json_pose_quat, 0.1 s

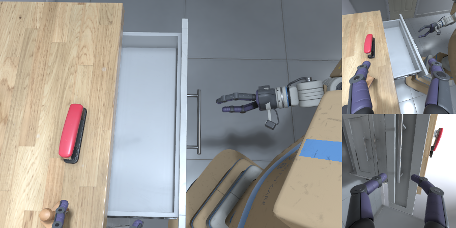R 305 -158 821, 72 60 -34, 27 20 94, 55, tips 0 -36 146, 0 35 147. L 329 269 1082, 30 -70 -65, -91 -42 3, 126, tips 0 75 146, 0 -74 147. Camera 212 184 1718, 21 -24 -95, -78 -63 -1
{"right": {"position": [0.305, -0.158, 0.821], "rotation": [0.239, 0.355, 0.737, 0.524], "gripper": 0.055, "thumb": [0.000, -0.036, 0.146], "index": [0.000, 0.035, 0.147]}, "left": {"position": [0.329, 0.269, 1.082], "rotation": [0.237, 0.770, -0.482, 0.344], "gripper": 0.126, "thumb": [0.000, 0.075, 0.146], "index": [0.000, -0.074, 0.147]}}

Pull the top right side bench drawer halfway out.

{"done": true}
